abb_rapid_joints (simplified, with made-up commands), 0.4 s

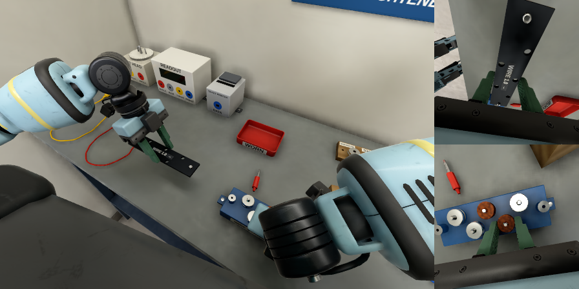R joints 131 9 -118 133 -110 75 137, 339 -47 46, 33 -6 -94, -18 -98 0, 29. L joints 77 64 -50 117 95 -90 -52, 417 272 90, -7 -34 -94, 98 -17 -1, 43. Torso joints 429. Base. Camera 174 28 484, 61 23 -76, 36 -93 0
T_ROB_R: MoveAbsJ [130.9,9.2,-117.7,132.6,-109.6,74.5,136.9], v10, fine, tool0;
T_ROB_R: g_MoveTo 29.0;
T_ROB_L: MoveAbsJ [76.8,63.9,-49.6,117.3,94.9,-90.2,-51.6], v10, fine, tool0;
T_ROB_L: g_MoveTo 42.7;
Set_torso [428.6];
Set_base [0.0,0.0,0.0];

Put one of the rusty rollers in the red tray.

T_ROB_R: MoveAbsJ [133.3,10.7,-114.8,133.2,-105.8,75.2,134.3], v60, fine, tool0;
T_ROB_R: g_MoveTo 18.0;
T_ROB_L: g_MoveTo 31.0;
Set_base [-0.1,0.0,0.0];
